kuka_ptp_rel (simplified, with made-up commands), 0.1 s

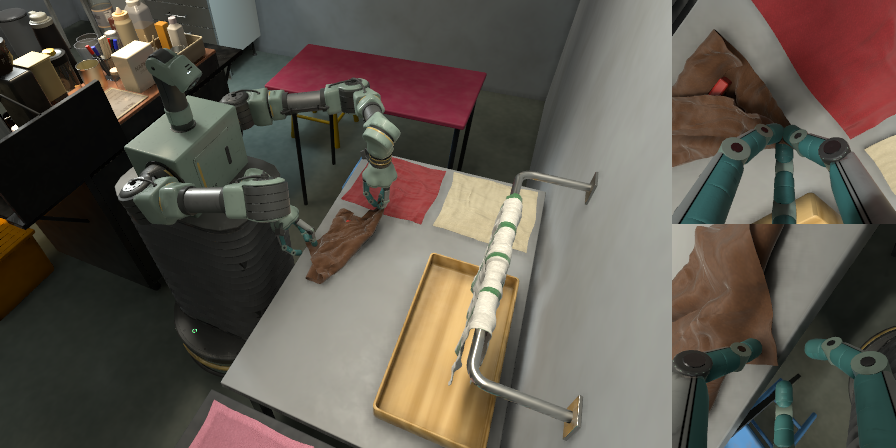R joints 108 -2 -119 141 -156 105 114, 370 -11 774, 57 0 -82, -82 0 -57, 47, tips 0 -32 147, 27 16 147, -27 16 147. L joints 96 28 -84 87 -128 124 96, 543 139 876, 0 0 -100, 19 98 0, 0, tips 0 7 149, 8 -4 149, -8 -4 150. Torso joints 200. Base. Camera 839 -732 1769, -31 61 -73, 91 41 -4

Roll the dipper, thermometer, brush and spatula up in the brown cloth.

R: PTP_REL {A1 -0.07, A2 -0.15, A3 -0.11, A4 0.32, A5 -0.23, A6 0.27, A7 0.32}
R: GRIP(45.9)
L: GRIP(10.3)
